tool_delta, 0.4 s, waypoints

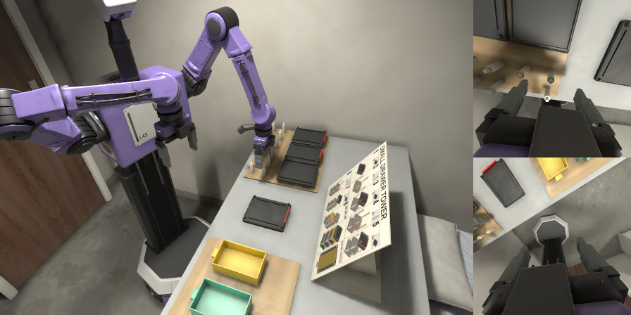R -204 494 662, 0 100 0, -66 0 -75, 94. L 61 716 900, -3 100 -1, -37 -1 -93, 94. Base. Camera 821, -4 62 79, 100 7 0

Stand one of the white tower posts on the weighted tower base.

R500500500 L503495500502502499500 B500500500
